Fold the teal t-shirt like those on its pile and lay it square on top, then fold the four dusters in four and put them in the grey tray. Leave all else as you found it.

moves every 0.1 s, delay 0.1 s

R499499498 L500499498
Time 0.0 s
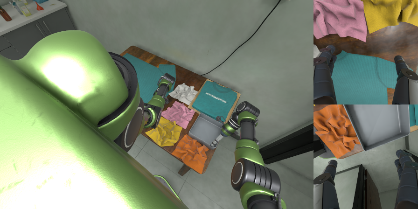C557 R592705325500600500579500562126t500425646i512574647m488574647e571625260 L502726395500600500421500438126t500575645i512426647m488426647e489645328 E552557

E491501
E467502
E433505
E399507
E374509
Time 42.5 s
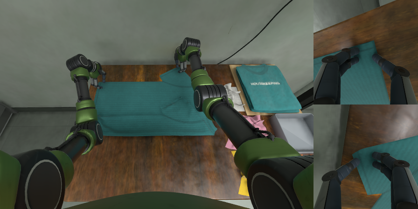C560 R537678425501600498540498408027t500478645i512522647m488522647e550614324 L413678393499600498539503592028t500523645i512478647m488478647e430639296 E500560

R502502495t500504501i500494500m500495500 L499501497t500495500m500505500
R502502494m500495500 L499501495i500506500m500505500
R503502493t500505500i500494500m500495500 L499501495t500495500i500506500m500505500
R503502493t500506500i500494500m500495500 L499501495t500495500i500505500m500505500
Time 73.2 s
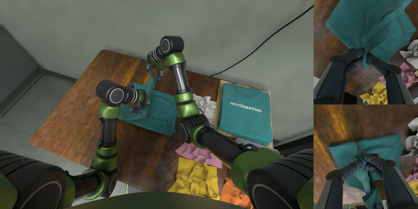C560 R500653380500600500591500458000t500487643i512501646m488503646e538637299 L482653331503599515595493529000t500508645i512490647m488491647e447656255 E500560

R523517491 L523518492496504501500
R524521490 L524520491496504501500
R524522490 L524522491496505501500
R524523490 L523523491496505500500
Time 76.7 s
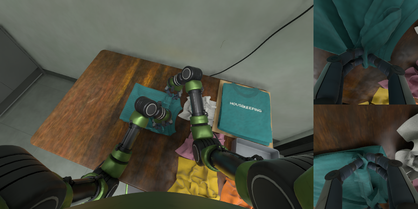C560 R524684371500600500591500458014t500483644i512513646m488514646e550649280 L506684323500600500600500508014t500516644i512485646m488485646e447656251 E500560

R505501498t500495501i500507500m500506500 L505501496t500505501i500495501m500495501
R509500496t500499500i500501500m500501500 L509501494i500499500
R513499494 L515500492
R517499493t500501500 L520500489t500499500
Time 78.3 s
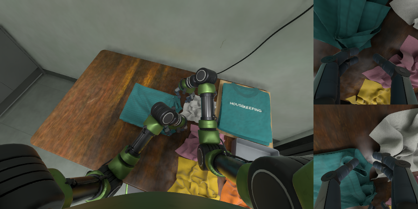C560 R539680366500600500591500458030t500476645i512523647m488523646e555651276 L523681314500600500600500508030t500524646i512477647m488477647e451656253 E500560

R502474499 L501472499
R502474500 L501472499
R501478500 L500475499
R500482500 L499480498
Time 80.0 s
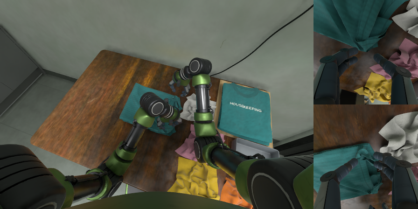C560 R529670370501600499590498457034t500474645i512525647m488525647e552648283 L512670318502600500600498507034t500526646i512475647m488475647e451655255 E500560

R445504518500501498500 L445504519500500498500
R445504518500501498500 L445504519500500497500
R445504518500501498500 L445504519
R445504518 L445505520501501498500
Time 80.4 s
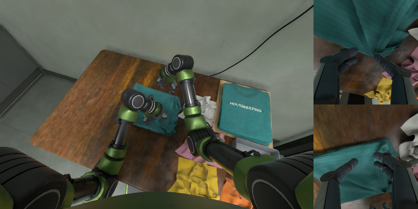C560 R512672376504600498590496456034t500474645i512525647m488525647e545645289 L495671325506600500600494507034t500526646i512475647m488475647e447656252 E500560

R445504519499501499500 L446505520501501498500
R445503519499501499500 L446505520501501498500
R445503519499501498500 L446504520500500497500
R445503518500501498500 L445504519500500498500
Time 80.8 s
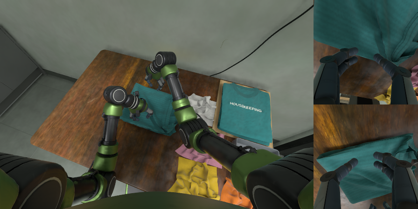C560 R494673382506600497589493456034t500474645i512525647m488525647e537639296 L478673331509600501599491506034t500526646i512475647m488475647e445656252 E500560

R446504518500501498500 L446504519500500498500
R450503516 L450504518501501498500
R455503515500501499500 L455503516
R463502512 L463502513500500499500
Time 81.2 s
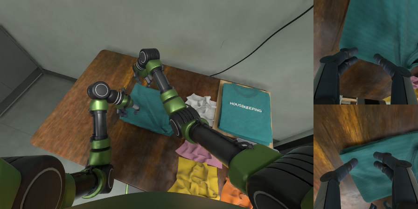C560 R478675388508600496589491455034t500474645i512525647m488525647e527630304 L462675337512599501599488505034t500526646i512475647m488475647e444655256 E500560

R471501509 L471501510500500499500
R482500505500501500500 L482501506
hold
R498499500
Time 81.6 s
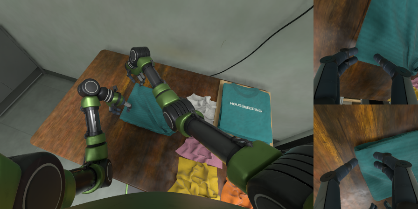C560 R471675389509599495588490454034t500474645i512525647m488525647e523622308 L455675339514599501599486505034t500526646i512475647m488475647e444655259 E500560

hold
hold
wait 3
L502499499
hold
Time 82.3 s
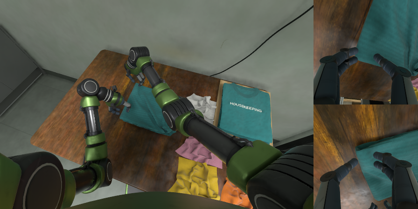C560 R471675389509599495588490453034t500474645i512525647m488525647e522622308 L454676339513599501599487505034t500526646i512475647m488475647e444655259 E500560

hold
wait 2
R499501500t500498500i500502500m500502500 L499502500t500502500i500498500m500499500
R496504502500499500500 L497505500
R493508504500499499500 L495509501
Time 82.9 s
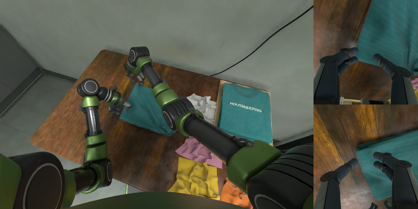C560 R470676389509599495588490453035t500474645i512525647m488525647e522622308 L455676339513599501599487505035t500527646i512475647m488475647e444655259 E500560

R492511505 L494512501m500499500
R492514504500499499500 L494515501500501500500
R494516503500498499500 L496516500
R497517501500498499500 L498518499500502500500
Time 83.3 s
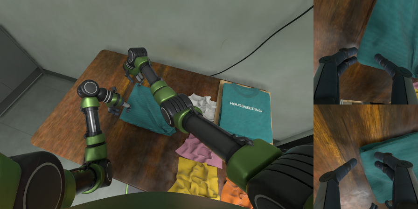C560 R468679391510599495588489454038t500472646i512527647m488527647e520618310 L453679340513599500599487505038t500528646i512473647m488473647e444655259 E500560

R499518500500498499500 L500518499
R501518499 L500518499500503501500
R501517499500499500500 L501517499
R501515499500499500500 L501515499501503500500
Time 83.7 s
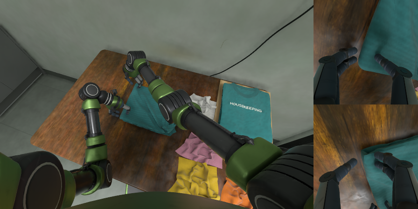C560 R467685392511599495589487456038t500472646i512527647m488527647e519614312 L452685340513599500599487503038t500528646i512473647m488473647e444655257 E500560

R501512499 L501512499501502500500
R501507499
hold
hold
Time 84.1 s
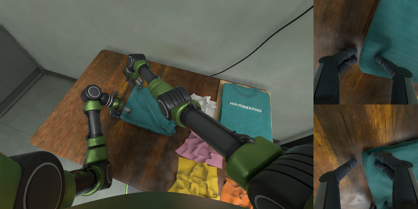C560 R467689392512599495589487457038t500472646i512527646m488527646e518612314 L452689340513599500599487500038t500528646i512473647m488473647e444655257 E500560

hold
Lt500499500
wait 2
R503501498t500504500i500496500m500496500 L502500500t500495500i500504500m500505500
R504501497t500505500 L504500500i500505500m500506500
R505501497t500505500i500495500m500496500 L505500500t500495500i500505500
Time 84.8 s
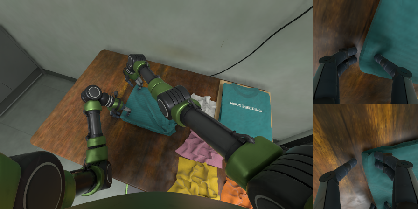C560 R465689393512599495589487457037t500473646i512526646m488527646e515611315 L450689341513599500599487500036t500527646i512474647m488474647e442655258 E500560

R506501496t500505500i500496500m500496500 L505500499t500494500i500505500m500506500
R506501496t500505500i500496500m500496500 L505500499t500494500i500505500m500506500
R506501496t500505500i500496500m500496500 L505500499t500494500i500505500m500506500
R506501496t500505500i500496501m500496501 L505501499t500494500i500505500m500506500
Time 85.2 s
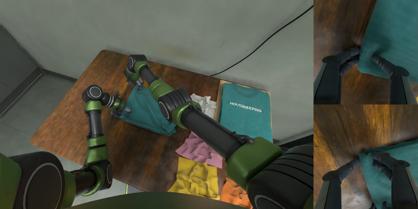C560 R466689393512599495590487457025t500479645i512521646m488522646e517614314 L451689342513599500599487500024t500522646i512480647m488481647e442655258 E500560

R506501497t500505500i500496501 L505501499t500494500i500505500m500506500
R506501497t500505500i500496501m500497501 L506501499t500494500i500505500m500506500
R506501497t500506499i500495500m500496500 L505501500t500493499i500506499m500507499
Rt500506500i500495500m500495500 L504501500t500499499i500506500m500507499
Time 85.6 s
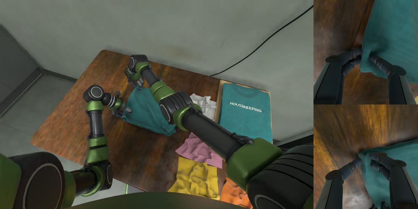C560 R467689393512599495590487457016t500484646i512516647m488517646e518616313 L453689342513599500599487500015t500517646i512484647m488486648e442655258 E500560

Rt500506500i500495500 Lt500500499i500506500m500508499
Rt500501500i500495500m500496501 L502501499i500506500
Rt500501499i500494500m500495500 Li500507499m500508499
Ri500493499m500494499 Lt500499500i500507499m500508499
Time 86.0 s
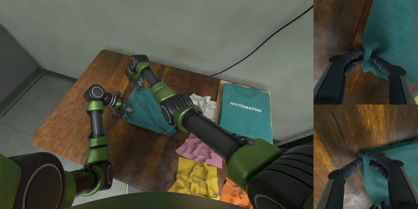C560 R468689392511599495590488457011t500485647i512513647m488514647e518617313 L453689342513599500599487500011t500517646i512489648m488490648e442655258 E500560

Ri500493499m500493499 Lt500499500i500507499m500508499
Ri500497499 Li500507499m500508498
R501503498m500497500 Li500508499m500505498
Rt500514494i500489495m500491496 Lt500493497i500506497m500508496
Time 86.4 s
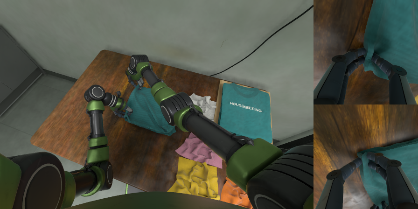C560 R468689392512599495589487457011t500483647i512510648m488512647e518617313 L453689342513599500599487500009t500519646i512493648m488494648e442655258 E500560

Rt500525488i500481491m500483492 Lt500481492i500514493m500516492
Rt500531482i500475487m500476488 Lt500472486i500521488m500524487
Rm500478489 Lt500470484i500523487m500526486
Rt500527484
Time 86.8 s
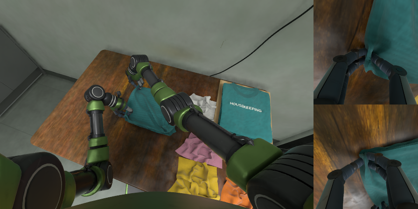C560 R468689392512599495590487457004t500488644i512509646m488510646e518617313 L454689342513599500599487500004t500517645i512495647m488496647e442655258 E500560

hold
hold
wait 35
R502497498 L502496499
R504492497501499501500 L503490498500499500500
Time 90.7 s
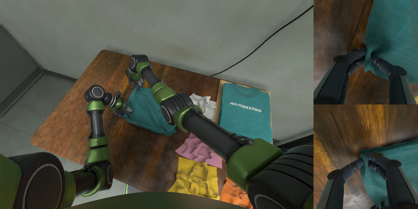C560 R468689392512599495590487457004t500488644i512509646m488510646e518617313 L454689342513599500599487500003t500516644i512495647m488496648e442655258 E500560

R506484496502499501500 L506482497501497500500
R508476495503499502500i500477488 L508475495502496500500
R511469494504499503500 L510469494503495500500
R514464494505499503500 L512465493504495500500
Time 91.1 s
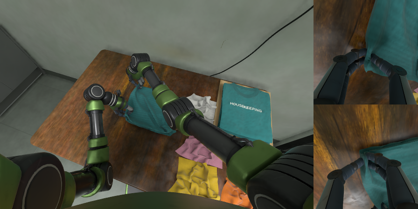C560 R472684389510599497590489458004t500489644i512508646m488510646e522621308 L457684339513599502599487503003t500516644i512496647m488496648e445655256 E500560

R516463493505499503500 L514464493504495500500m500525485
R518463493505499503500 L516464493504495500500
R519464492504499503500 L517465492504496500500
R520465492504499504500 L518466491504496500500
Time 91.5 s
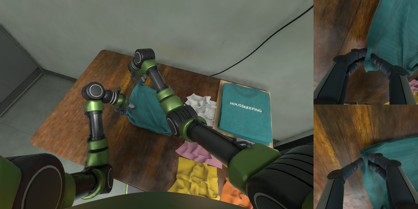C560 R475672389507600503591495459004t500489644i512508646m488510646e526630304 L460672339512599507599487509003t500516644i512496647m488496648e443656255 E500560

R521466491504499504500 L520466490504496500500
R523468491504499504500 L522467490504496500500
R525468490503498503500 L524468490504496500500
R527469490503498503500 L525469489505496500500
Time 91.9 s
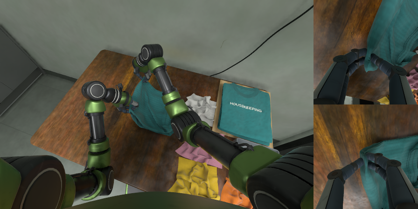C560 R482661387502600508591501460003t500488644i512508646m488510646e530634301 L466661336512599512598487512003t500516644i512496647m488496648e444656255 E500560

R528469489503499504500 L526470489505497500500
R529471489503499504500 L527471488505497500500
R528473489503499504500 L527473488505497500500
R526477489503499503500 L525476489504498499500
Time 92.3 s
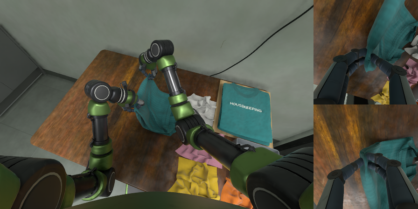C560 R490652384498599511592506461003t500488644i512508646m488509646e535637299 L474652333511598518598487515003t500516644i512496647m488496648e445656255 E500560

R522481491502499503500 L521481491504498499500
R518486493 L517485493503499499500
R512491495 L511491495
R506495497501500501500 L506495497
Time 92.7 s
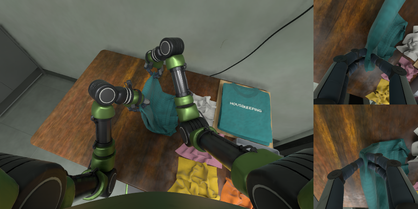C560 R496647382495599513592509462003t500488644i512508646m488509646e538639298 L480647331511597522598485516003t500516644i512496647m488496648e446656255 E500560

hold
hold
R500499499500500500500
hold
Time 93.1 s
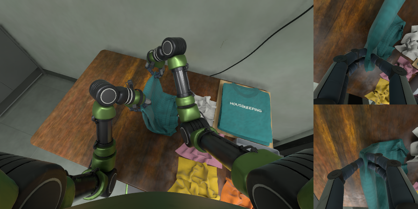C560 R497647381495599513592510462003t500488644i512508646m488509646e538639297 L481647331511597522598485516003t500516644i512496647m488496648e446656255 E500560

hold
L500499499
R500496499e500496501 L500496499e500497500
R500491499e500491501 L500491498e500492500
R501484499e500485501 L500484499e500485500
R501478499e500478500 L501478499e500478500
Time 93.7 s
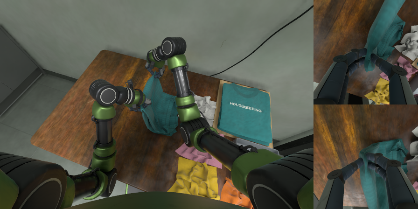C560 R497646382495599513592510462003t500488644i512508646m488509646e538637298 L481646331511597522598485516003t500516644i512496647m488496648e446654255 E500560

R501472499e500473501 L501472499e500473501
R500466499e500469502 L501467499e501470504
R500464499e499468503 L500465499e501470505
R500464499e499469503 L500465499e501470505
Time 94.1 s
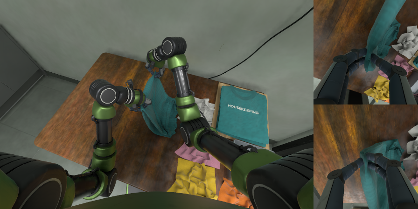C560 R498646382495599513592510461003t500488644i512508646m488509646e538638298 L481646331511597522598485515003t500516644i512496647m488496648e446655256 E500560

R500467499e500470502 L500467499e501471504
R500470499e500471501 L500470499e500471501
R500471499e500471500 L500471499e500471500
R500471499e500471500 L500471498e500471500
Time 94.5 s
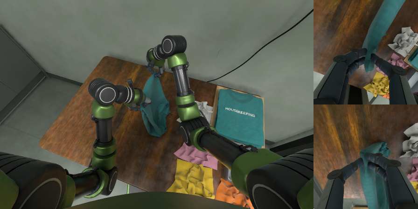C560 R499645376495599513592510462003t500488644i512508646m488509646e540638293 L483645326511597522598485516003t500516644i512496647m488496648e449655252 E500560

R501471499e500471500 L500471498e500471500
R501471499e500471501 L501470499e500471501
R501470499e500471501 L501470499e500471502
R500471499e500471500 L501471499e500471501
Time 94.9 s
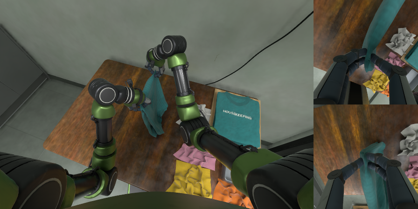C560 R498645384495599513592510462003t500488644i512508646m488509646e540638300 L482645333511597522598485516003t500516644i512496647m488496648e448656258 E500560

R500470499e500471500 L500471499e500471501
R500470499e500471500 L500471499e500471500
R500470498e500471500 L500471499e500471501
R500471498e500471500 L500471499e500471500
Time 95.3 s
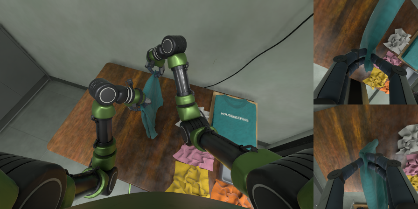C561 R500639379495599513592510462003t500488644i512508646m488509646e541633296 L484639328511597522598485516003t500516644i512496647m488496648e450650254 E500560

R501470498e500471501 L500470499e500471501
R501470499e500471501 L500470498e500471501
R501470499e500471501 L501470498e500471501
R500471499e500471501 L501471498e500471500
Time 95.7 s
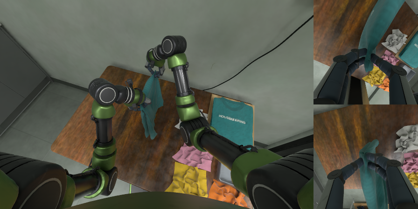C560 R497642381495599513592510462003t500488644i512508646m488509646e538634298 L481642330511597522598485516003t500516644i512496647m488496648e447651256 E500560

R500473499e500471500 L501473499e500471499
R500477499e501472498 L500477499e499472496
R500482499e501478498 L500482499e499477496
R500488499e501485499 L500488499e499485497
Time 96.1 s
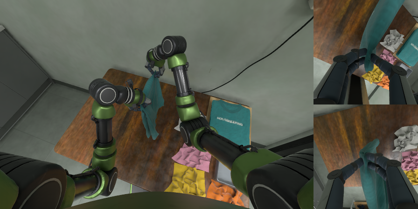C560 R497645380495599513592510462003t500488644i512508646m488509646e539638297 L482645329511597522598485516003t500516644i512496647m488496648e447655254 E500560

hold
hold
R501498499
hold
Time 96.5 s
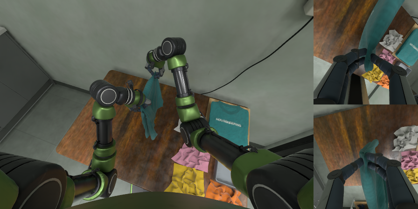C561 R497649380495599513591510461003t500488644i512508646m488509646e537640296 L480649330511597522598485515003t500516644i512496647m488496648e445657254 E500560

hold
hold
hold
hold
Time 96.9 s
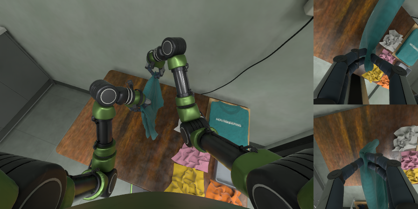C561 R497648380495599513591510461003t500488644i512508646m488509646e537640295 L480648329511597522598485515003t500516644i512496647m488496648e445657254 E500560

hold
hold
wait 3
B500499494
B500498483
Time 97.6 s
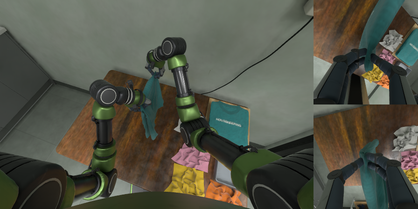C561 R497648380495599513591510461003t500488644i512508646m488509646e537640295 L480648330511597522598485515003t500516644i512496647m488496648e445657254 E500560

B499496468
B499495455
B499493443
B499492433
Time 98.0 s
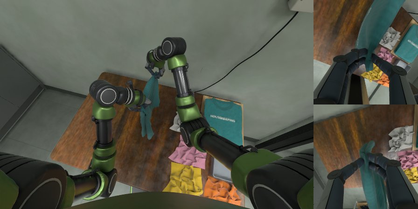C561 R504648380496599513590510457003t500488644i512508646m488509646e544640293 L485648330512597521598485511003t500516644i512496647m488496648e449657257 E500560

B498491427
B498490423
B498490422
B499491424
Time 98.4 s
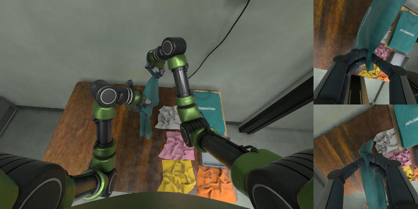C561 R501647380495599513591510459003t500489644i512508646m488509646e540639294 L484647330512597522598485513003t500516644i512496647m488496648e447655254 E500560

B499492430
B499493439
B498494449
B499495462
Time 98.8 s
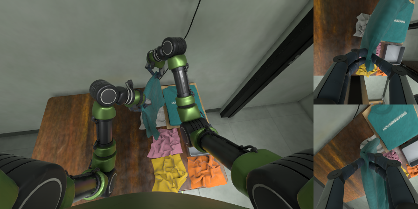C560 R504650382495599513591510461003t500489644i512508646m488509646e544642297 L487650332511597522598485515003t500516644i512496647m488496648e451658256 E500560

B500497476
L499499498
hold
hold
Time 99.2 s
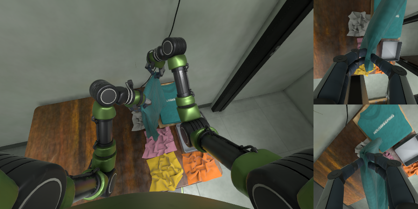C560 R498648380494599513592510462003t500489644i512508646m488509646e539640296 L482648329511597522598485516003t500516644i512496647m488496648e447657253 E500560

hold
hold
hold
hold
